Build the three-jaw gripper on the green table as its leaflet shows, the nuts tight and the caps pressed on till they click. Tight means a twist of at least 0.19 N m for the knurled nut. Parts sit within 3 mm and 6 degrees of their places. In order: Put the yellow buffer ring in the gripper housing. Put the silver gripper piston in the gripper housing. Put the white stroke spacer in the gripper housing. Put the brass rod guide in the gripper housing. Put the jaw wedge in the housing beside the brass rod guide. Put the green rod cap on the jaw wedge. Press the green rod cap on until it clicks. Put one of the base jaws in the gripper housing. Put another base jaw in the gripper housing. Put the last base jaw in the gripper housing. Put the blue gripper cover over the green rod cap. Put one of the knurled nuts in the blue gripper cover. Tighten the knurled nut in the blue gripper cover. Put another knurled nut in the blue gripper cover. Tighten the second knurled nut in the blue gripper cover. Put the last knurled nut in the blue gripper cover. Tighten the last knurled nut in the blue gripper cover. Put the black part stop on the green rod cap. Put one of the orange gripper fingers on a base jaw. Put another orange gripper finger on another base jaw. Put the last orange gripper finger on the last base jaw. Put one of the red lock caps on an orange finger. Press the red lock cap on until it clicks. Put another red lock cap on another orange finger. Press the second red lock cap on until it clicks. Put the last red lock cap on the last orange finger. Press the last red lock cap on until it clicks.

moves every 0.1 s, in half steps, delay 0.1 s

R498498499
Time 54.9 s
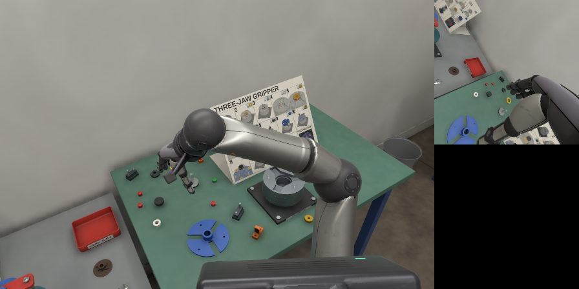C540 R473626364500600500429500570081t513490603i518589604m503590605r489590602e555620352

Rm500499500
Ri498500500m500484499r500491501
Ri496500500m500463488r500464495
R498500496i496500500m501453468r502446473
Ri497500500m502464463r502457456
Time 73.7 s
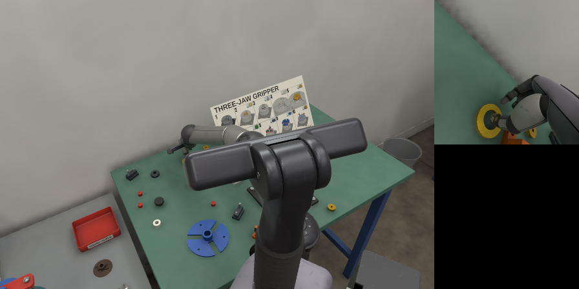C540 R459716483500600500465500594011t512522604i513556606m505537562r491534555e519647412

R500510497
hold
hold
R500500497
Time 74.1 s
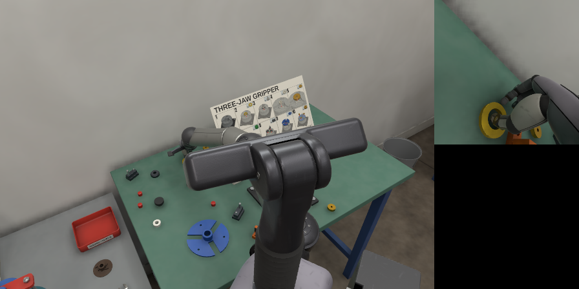C540 R459718483500600500465500594012t512522604i512556606m505537562r491534555e519648411

Rt500504500i500494500
Rt501505500i501494500
Rt500505500i501493499
Rt500504500i501492499
Rt500504500
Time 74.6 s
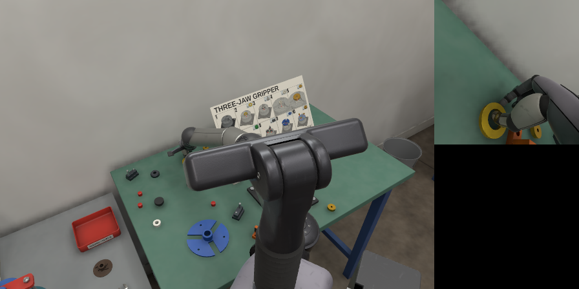C540 R459718483500600500465500594004t513527604i513550606m505537562r491534555e518648411

Rt500504500i501495500
Rt500502499i500498499
Rt500506498i501494497m500500499r500500499
Rt501510496i502489495m500500497r500500497
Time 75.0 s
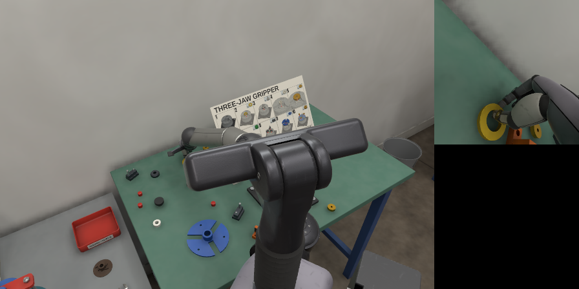C540 R459718483500600500465500594001t513528605i513547606m505537562r491534555e518648411

hold
Rt501511497m500500497
R501494498t501510497m500500497r500500498
R501486498r500500498
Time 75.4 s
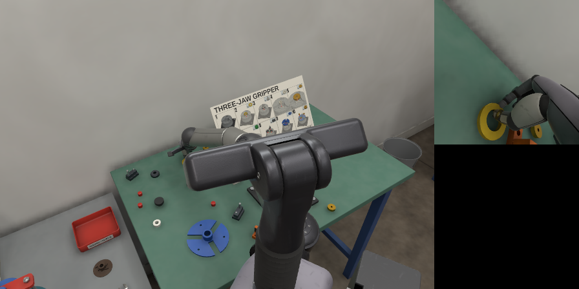C540 R459718483500600500465500594000t513529604i514546605m505537559r491534553e518648411

R501476498m500500497r500500498
R500466497e512490502
R500464497m500500498r500501498e512490502
R500466497m500500498e510490501
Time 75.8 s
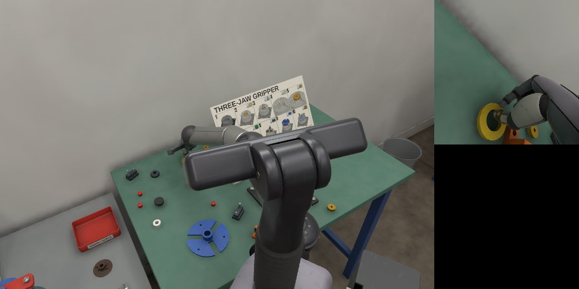C540 R459715483500600500465500594000t513529604i514546605m505537556r491534550e520647412

R501476498e504492501
Rm500500498r500501498e503496500
hold
hold
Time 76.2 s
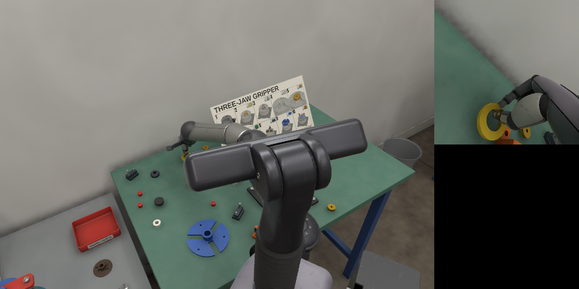C540 R459711483500600500465500594000t513529604i514546605m505537554r491535548e521646412

hold
R500478494500502500500
R499454489500504500500
R497426476500510500500
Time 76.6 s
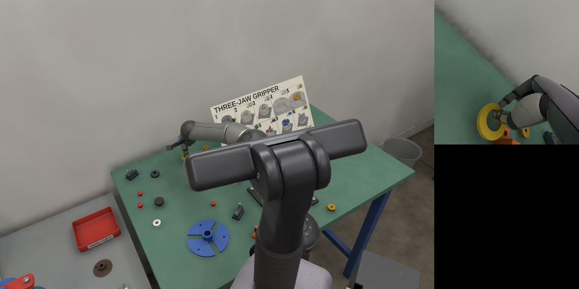C540 R459709482500600500466500594000t513529604i514546605m505537553r491535547e521644412

R495408459500516500500
R493406437500526500500e532444493
R491416417500534500500
R490434406500540500500
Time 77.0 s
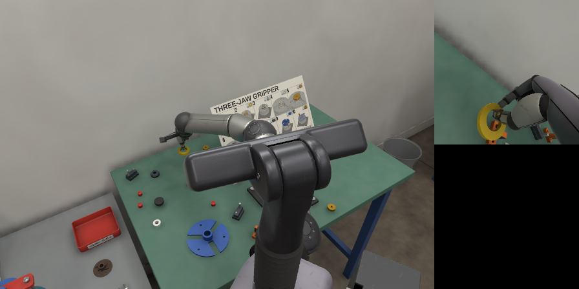C540 R458695474500600500478500598000t513529604i514546605m505537553r491535547e526635411

R490448400501542498500
R490460400501544498500
R491462399500544500500
R493460400498544499500e483468486
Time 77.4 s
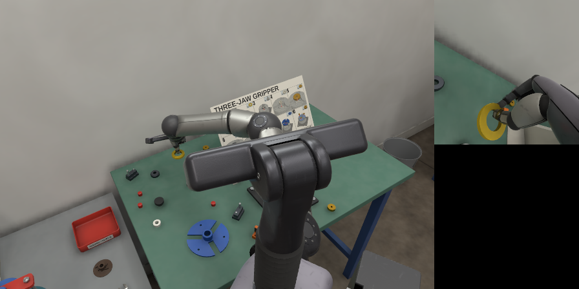C540 R456687458500600501502499600000t513529604i514546605m505537553r491535547e526627408

R491456401498542499500
R491458409498540499500
R490462416498536499500
R491476433498530499500
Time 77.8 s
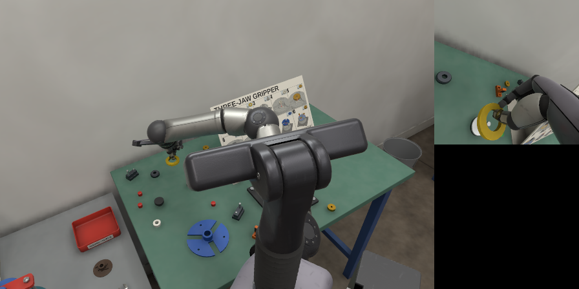C540 R455680443500600500525500597000t513529604i514546605m505537553r491535547e523622405

R494488451498522499500
R498496472
R500500484
Rt502510497i501491497m500501499r500501499
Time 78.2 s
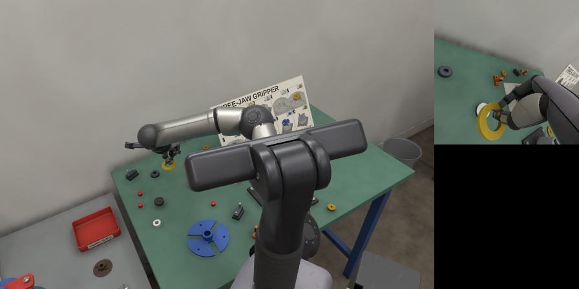C540 R454679437500600500534500594000t513529604i514546605m505537553r491535547e520620404

hold
R500498497
hold
hold
